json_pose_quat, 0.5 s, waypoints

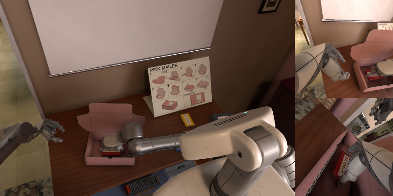R 568 148 777, 23 -7 -97, 33 94 1, 64, tips 10 -4 134, 17 104 136, 7 49 67, -11 46 60. L 622 358 932, -12 -62 -77, -98 19 0, 23, tips 14 -23 134, 17 -78 136, 7 -47 80, -11 -43 71. Base. Camera -63 258 1745, 67 -30 -68, -36 -93 6
{"right": {"position": [0.568, 0.148, 0.777], "rotation": [0.119, 0.169, 0.978, -0.013], "gripper": 0.064, "thumb": [0.010, -0.004, 0.134], "index": [0.017, 0.104, 0.136], "middle": [0.007, 0.049, 0.067], "ring": [-0.011, 0.046, 0.060]}, "left": {"position": [0.622, 0.358, 0.932], "rotation": [0.261, 0.598, -0.727, 0.215], "gripper": 0.023, "thumb": [0.014, -0.023, 0.134], "index": [0.017, -0.078, 0.136], "middle": [0.007, -0.047, 0.080], "ring": [-0.011, -0.043, 0.071]}, "base": [0.000, 0.000, 0.000]}

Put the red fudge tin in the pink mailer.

{"right": {"position": [0.567, 0.146, 0.821], "rotation": [0.118, 0.171, 0.978, -0.013], "gripper": 0.068, "thumb": [0.009, -0.006, 0.134], "index": [0.017, 0.108, 0.135], "middle": [0.007, 0.048, 0.068]}, "left": {"position": [0.622, 0.357, 0.932], "gripper": 0.024, "index": [0.016, -0.078, 0.135], "middle": [0.007, -0.046, 0.079], "ring": [-0.011, -0.044, 0.070]}}
